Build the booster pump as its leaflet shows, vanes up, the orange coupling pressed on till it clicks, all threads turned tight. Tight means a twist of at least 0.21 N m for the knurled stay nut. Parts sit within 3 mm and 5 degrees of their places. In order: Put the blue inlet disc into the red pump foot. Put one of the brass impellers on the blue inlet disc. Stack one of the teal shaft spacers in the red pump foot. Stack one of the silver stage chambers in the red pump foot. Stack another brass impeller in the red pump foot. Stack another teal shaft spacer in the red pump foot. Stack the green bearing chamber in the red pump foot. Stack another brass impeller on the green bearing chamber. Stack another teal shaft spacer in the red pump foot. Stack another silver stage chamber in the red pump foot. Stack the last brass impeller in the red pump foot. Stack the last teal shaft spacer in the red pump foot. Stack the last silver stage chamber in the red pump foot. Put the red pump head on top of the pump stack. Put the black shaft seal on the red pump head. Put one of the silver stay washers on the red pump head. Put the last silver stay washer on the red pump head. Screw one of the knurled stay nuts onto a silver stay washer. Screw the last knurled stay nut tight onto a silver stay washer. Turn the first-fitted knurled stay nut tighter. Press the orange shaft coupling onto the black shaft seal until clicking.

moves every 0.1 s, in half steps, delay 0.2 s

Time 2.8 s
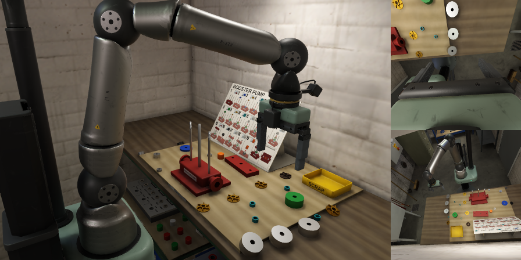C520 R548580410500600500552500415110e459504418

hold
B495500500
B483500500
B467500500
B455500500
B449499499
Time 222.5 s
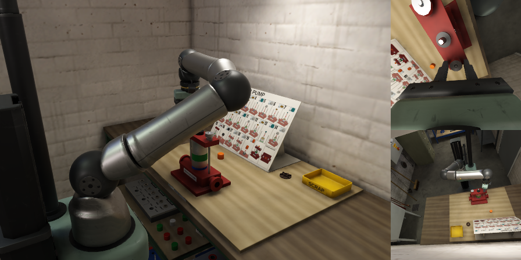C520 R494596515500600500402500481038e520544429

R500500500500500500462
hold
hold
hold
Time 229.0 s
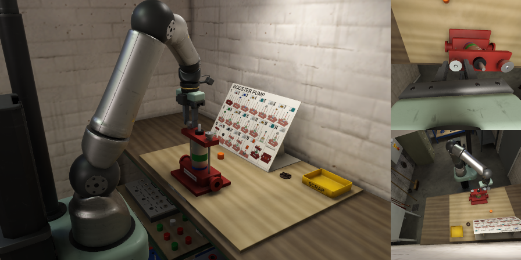C520 R494597515500600500577500437038e478505432

R500500500500394500500
R502500500500392500500
R500500500500392498500e547524489
R500502500500394498500
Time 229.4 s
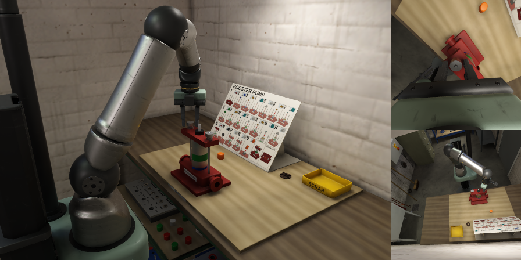C520 R494597515500600500599500514038e486509429

R500502500500394500500
R498500500500392500500
R500500500500392500500e552540494
R500500500500392500500
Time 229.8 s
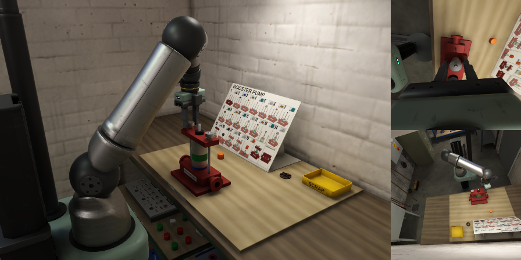C520 R494597515500600500556500583038e496516427

R500500500500394500500
R500500500500394500500e545546500
R500502500500392500500
R500502500500392500500
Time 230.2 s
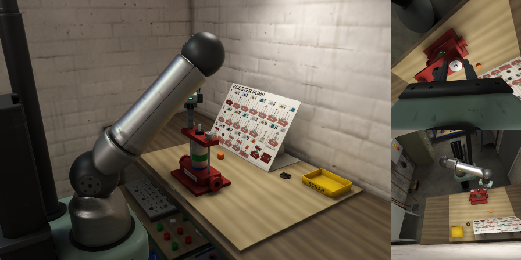C520 R494596515500600500477500597038e507526426

R498500500500394500500e536548507
R500500500500392500500
R500500500500392500500
R500500500500394500500e529546511
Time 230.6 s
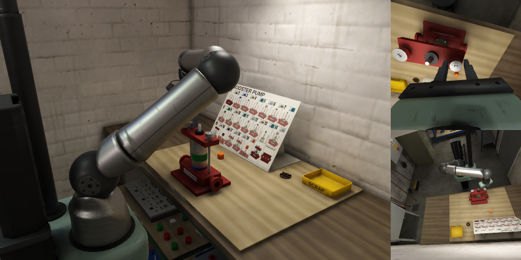C520 R494597515500600500413500548038e516536427

R500502502500418500500
R500502502500462500500
hold
R500500500500500500500
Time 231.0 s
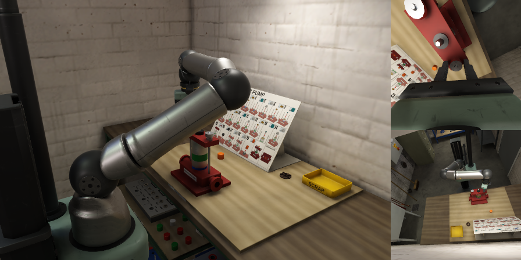C520 R494597515500600500402500483038e520543429

R502500500500500500462
hold
hold
R500500500
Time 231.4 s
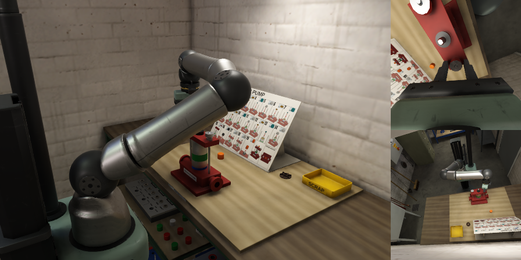C520 R494597515500600500402500481029e520543429

R500500500500508500500
R500500500500546500500
R500500500500588500500e480466494
R500500500500604500500
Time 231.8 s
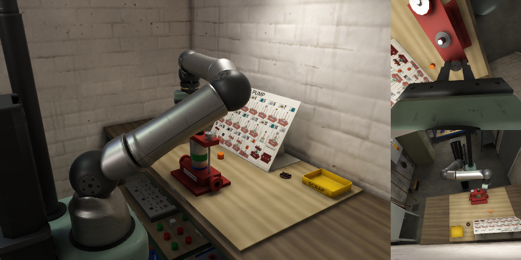C520 R494597515500600500401500489029e519541428

R500500500500606500500
R500500500500608500500e466454494
R500500500500608500500
R500500500500608500500
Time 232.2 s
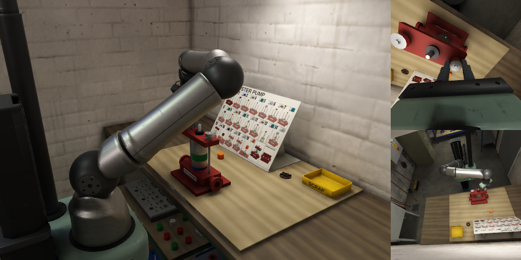C520 R494597515500600500422500563029e512531427

R500500500500608500500e459458500
R500500500500608500500
R500500500500608500500
R500500500500608500500e454460507
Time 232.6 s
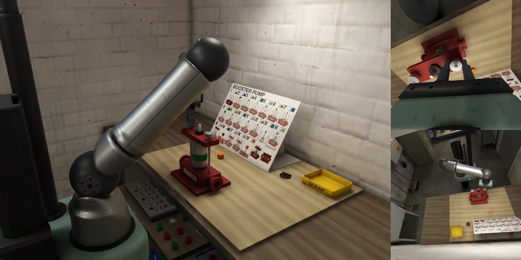C520 R494597515500600500495500600029e503521427

R500500500500606500500
R500500500500608500500
R500500500498608500500
R500500500498608500500e458476512
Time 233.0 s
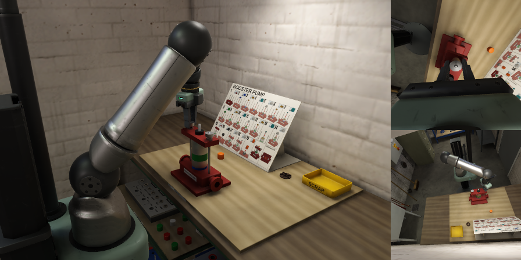C520 R494597515500600501570500571029e492513428

R500500500500608500500
R500500500500608500500
R500500500500606500500
R500500500500606500500e470488512
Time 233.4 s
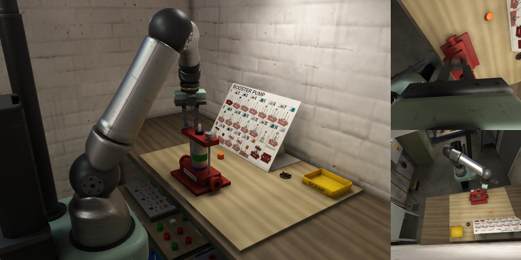C520 R494597515500600500600500495029e482507431

R500500500500608500500
R500500500500608500500
R500500500500608500500
R500500500500608500500
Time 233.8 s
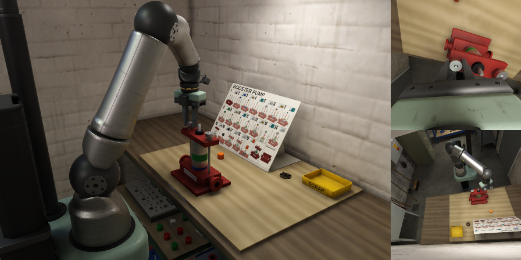C520 R494597515500600500564500423029e474504433

R500500500500608500500e483496507
R500500500500608500500
R500500500500608500500
R500500500500608500500
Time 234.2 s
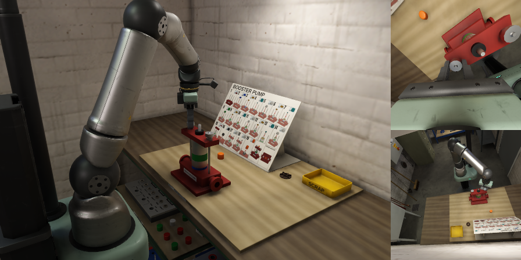C520 R494597515500600500486500401029e470503436

R500500500500608500500
R500500500500608500500
R500500500500608500500
R500500500502608500500
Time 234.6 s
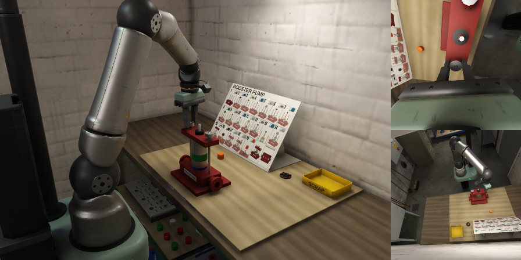C520 R494597515500600500417500444029e465502438

R500500500502600500500e492498502
R500500500500562500500
hold
hold
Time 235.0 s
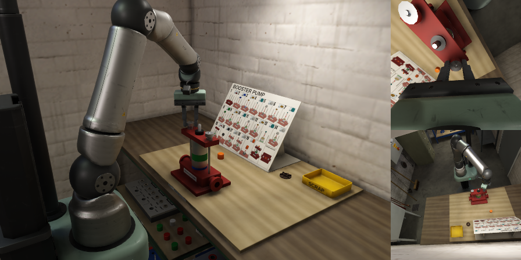C520 R494597515500600500401500516029e463502438

R500500500500500500500
R500500500500500500510
R500500500500500500509
hold
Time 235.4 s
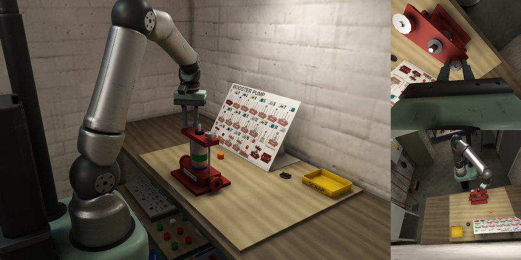C520 R494597515500600500402500520030e463502438

hold
R500500500500492500500
R500500500500454500500
R500500500500412500500
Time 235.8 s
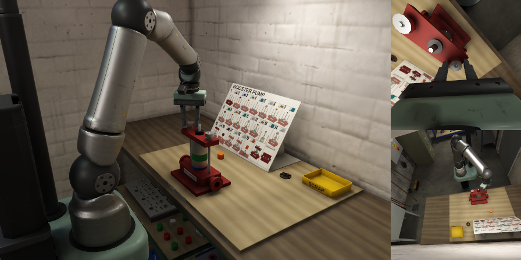C520 R494597515500600500402500519038e463502438

R500500500500396500500
R500500500500394500500
R500500500500392500500
R500500500500392500500e520504490
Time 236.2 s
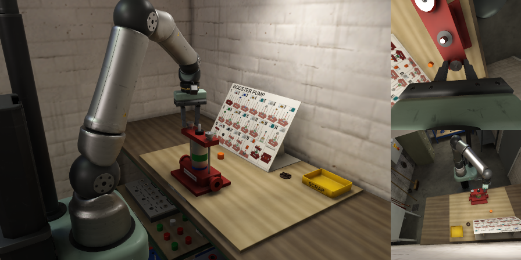C520 R494597515500600500410500456038e466502437

R500500500500392500500
R500500500500392500500
R500500500500392500500
R500500498500392500500e527506491
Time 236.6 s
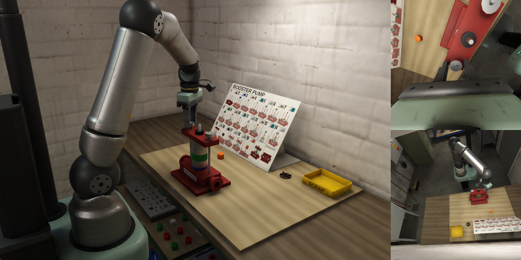C520 R494597515500600500473500404038e470503435

R500502500500392500500
R500502500500392500500
R500500500500392500500
R500500500500392500500e535514489
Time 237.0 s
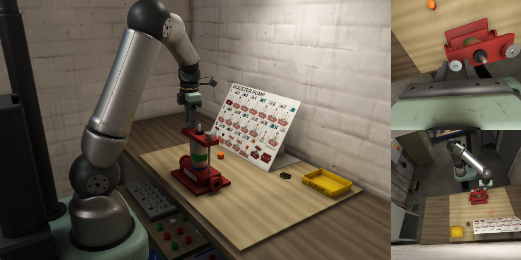C520 R494597515500600500553500415038e475505433

R500500500500392500500
R500500500500394500500
R500500500500394500500e541520490
R502500500500392498500
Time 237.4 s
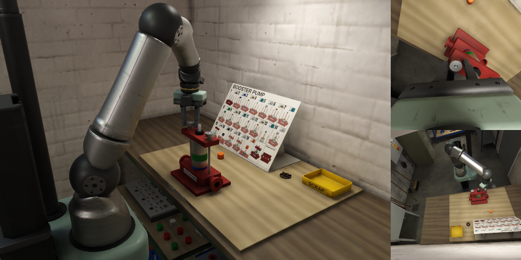C520 R494597515500600500598500483038e483508431

R502500500500392498500e547528489
R498500500498392500500
R500500500500392500500
R500500500500394500500
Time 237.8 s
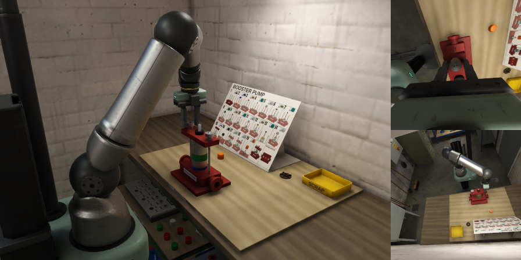C520 R494597515500600500579500561038e493514428

R500500500500394500500e550540494
R500502502500392500500
R500502500500392500500
R498500500500392500500e545546500
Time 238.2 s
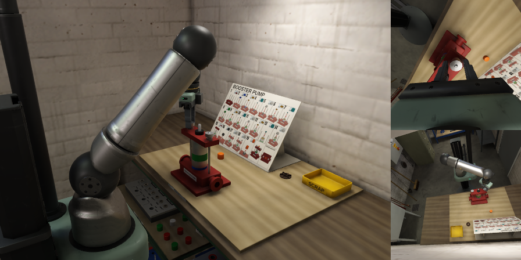C520 R494597515500600500508500600038e503522427

R500500500500392500500
R500500500500392500500
R500500500500394500500e536548505
R500500500500394500500
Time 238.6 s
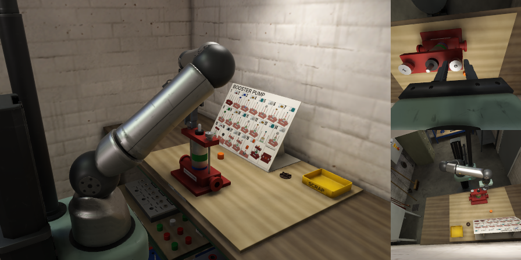C520 R494597515500600500431500573038e512532427

R500502500500392500500
R500500500500400500500e526544509
R500500500500438500500
hold
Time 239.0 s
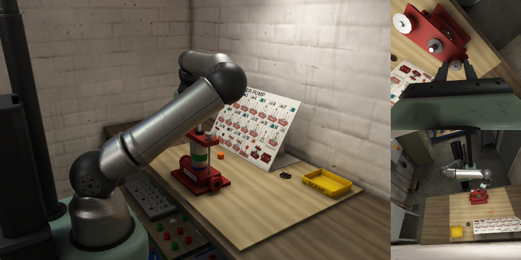C520 R494597515500600500400500499038e519542428

hold
hold
R500500500500500500462
R500500500
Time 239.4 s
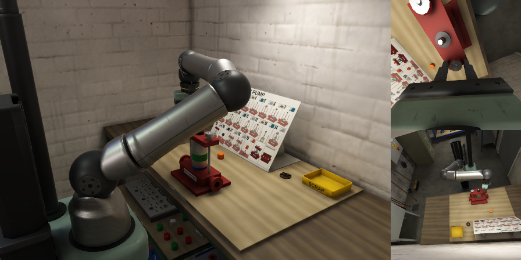C520 R494597515500600500402500482038e520543428

hold
hold
R500500500500524500500
R500500500500564500500
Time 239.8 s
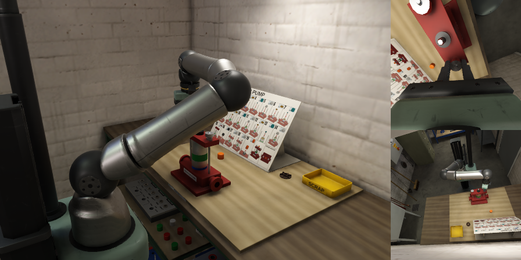C520 R494597515500600500402500482027e520543428

R500500500500592500500e478464494
R500500500500600500500
R500500500500602500500
R500500500500602500500e469458496
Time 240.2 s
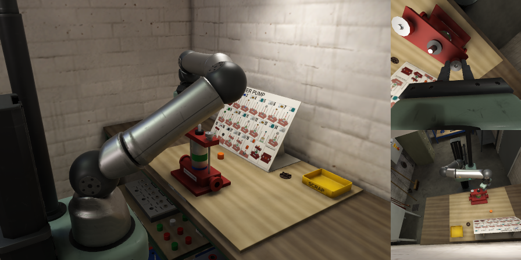C520 R494597515500600500409500542027e515536427

R500500500500600500500
R500500500500600500500
R500500500500602500500
R500500500500602500500e462462501
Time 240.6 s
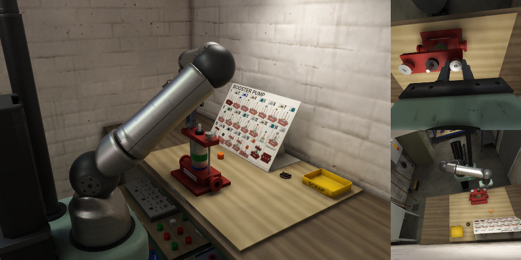C520 R494597515500600500465500594027e507526427

R500500500500600500500
R500500500500600500500
R500502500500602500500
R500500500500602500500e457470508
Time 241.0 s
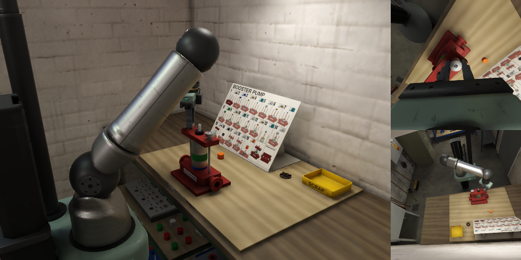C520 R494597515500600500542500591027e498517427

R500500500500600500500
R500500500500600500500
R500502500500602500500
R500502500500600500500e464480513
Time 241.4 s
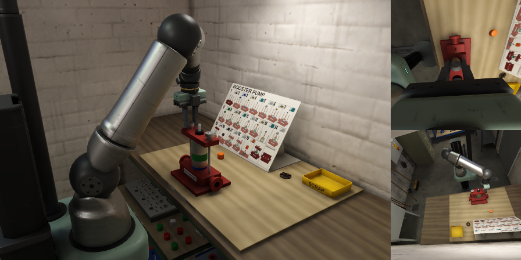C520 R494597515500600500594500535027e488510429

R500502500500600500500
R500502500500602500500
R500502500500602500500
R500502500500600500500e475492509
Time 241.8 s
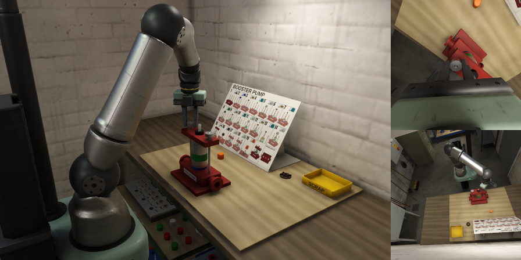C520 R494597515500600500591500459027e479506432

R500502500500600500500
R500502500500602500500
R500500500500602500500
R500500500500600500500
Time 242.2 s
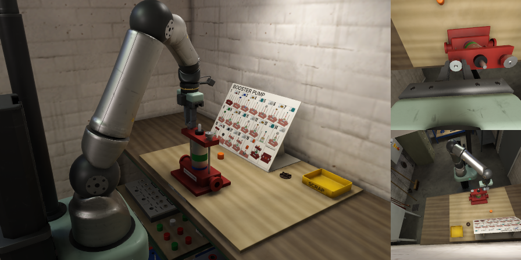C520 R494597515500600500536500407027e473504434

R500502500500600500500
R500502500500602500500
R500502500500602500500e489498504
R500502500500602500500
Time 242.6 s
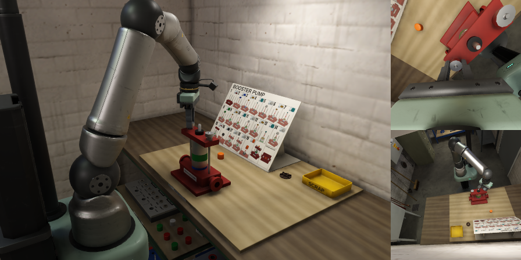C520 R494597515500600500460500408027e468503436

R500502500500602500500
R500500500500602500500
R500500500502584500500
R500500500502554500500
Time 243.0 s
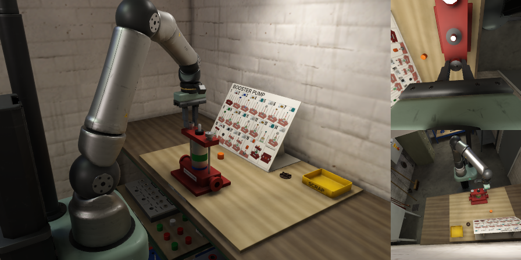C520 R494597515500600500407500463027e465502438

R500500500500530500500
hold
hold
R500500500500504500500
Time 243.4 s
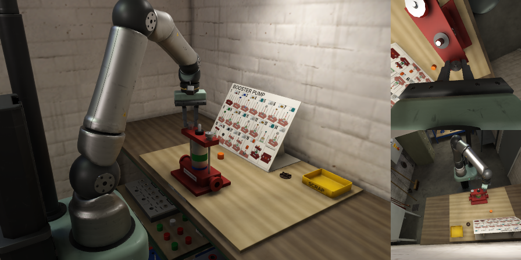C520 R494597515500600500401500489027e464502438

R500500500500506500500
R500500500500506500500
hold
hold
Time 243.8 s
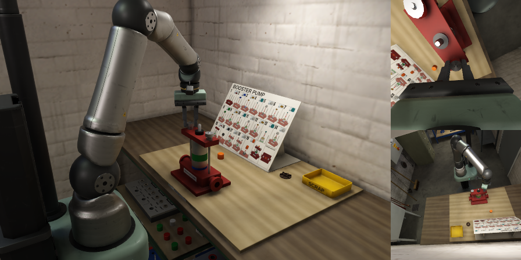C520 R494597515500600500400500491027e464502438

R500500500500502500511
hold
hold
hold
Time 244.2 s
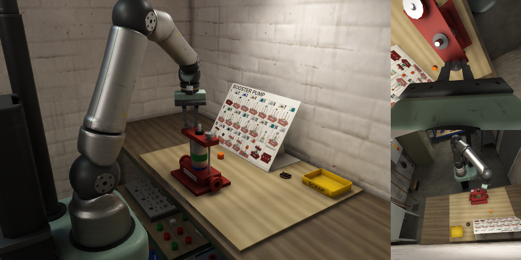C520 R494597515500600500400500492038e464502438

R500500500500480500500
R500500500500444500500
R500502500500420500500e517502493
R500502500500412500500
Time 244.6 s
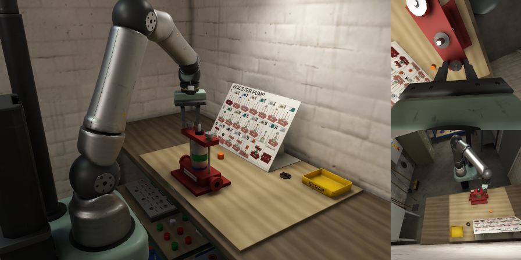C520 R494597515500600500404500472038e464502438

R502500500500412500500
R500500500500414500500
R500500500500414500500
R500500500500412500500
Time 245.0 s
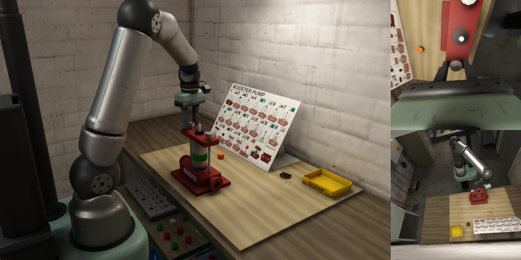C520 R494597515500600500442500418038e468503437

R500500500500412500500
R500500500500412500500e523506492
R500500500500432500500
R500500500500470500500
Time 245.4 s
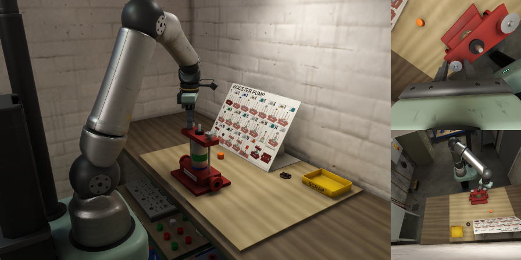C520 R494597515500600500507500400038e471503435

R498500500
hold
R502500500500500500462
hold
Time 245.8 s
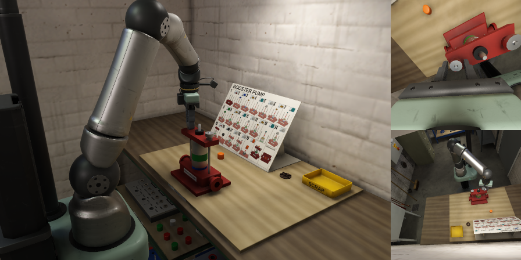C520 R494597515500600500520500402038e472504434

R500500500
hold
R500500500500506500500
R500500500500538500500
R500500500500572500500
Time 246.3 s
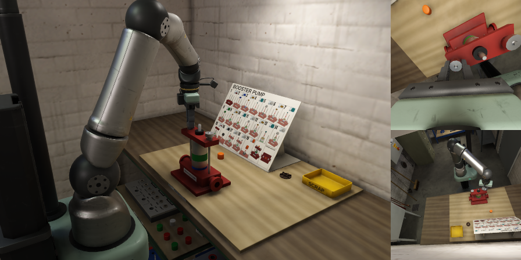C520 R494597515500600500519500402028e472504435

R500500500500586500500
R500500500500588500500
R500500500500590500500
R500500500500586500500
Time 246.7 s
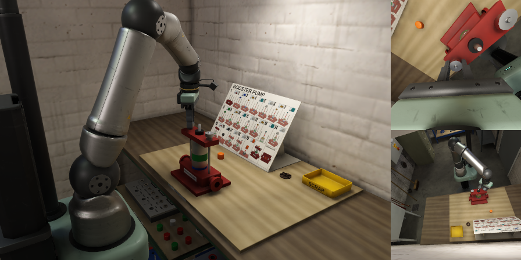C520 R494597515500600500468500405027e468503436

R500500500500564500500
R500500500500540500500
R500500500500524500500
R500500500500514500500
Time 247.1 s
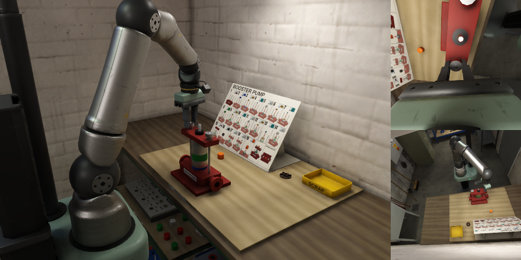C520 R494597515500600500424500435027e466502437

hold
hold
R500500500500504500513
hold
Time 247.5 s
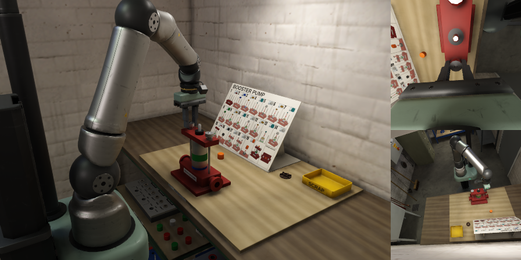C520 R494597515500600500420500441027e465502438

hold
hold
R500498500500498500500
R500484500500492500500
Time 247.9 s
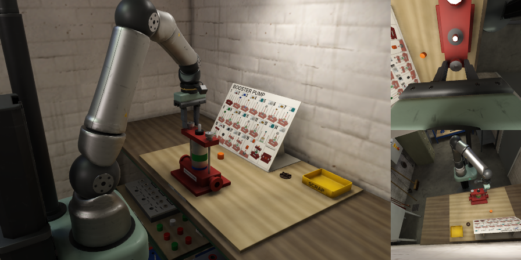C520 R494597515500600500419500442040e465502438

R502468498500482500500e499496486
R510454486500460500500
R521446470500440500500
R528452454500422500500
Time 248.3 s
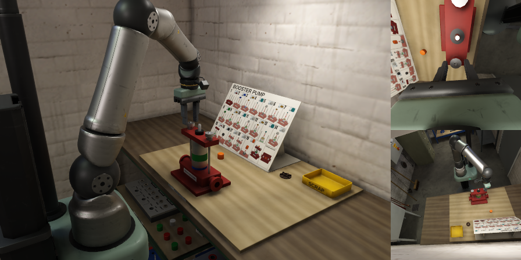C520 R495591514500600500430500429040e465501434

R537466440500410500500
R540482435500406502500
R540494435498406500500
R539514439498408500500
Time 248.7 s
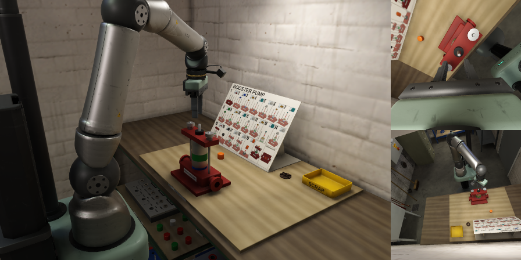C520 R503583501500600501488501401040e460498426

R534532445500418500500
R525548461500444500500
R512554479498468500500
R505548493498486500500
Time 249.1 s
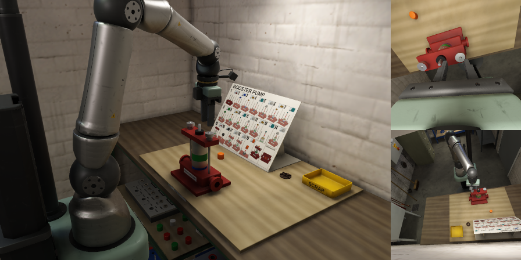C520 R510589490500600501544501410040e459498422

R502534498
R500516500
R500506502500500500460
hold
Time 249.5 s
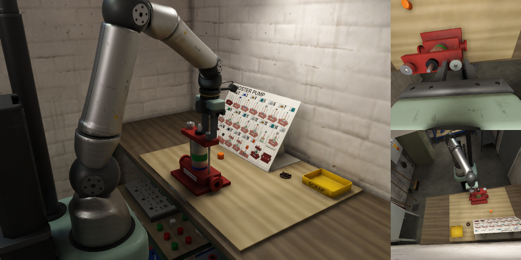C520 R511597489499600500550500413040e463499423

hold
hold
R500498500500508500500
R500498500500544500500
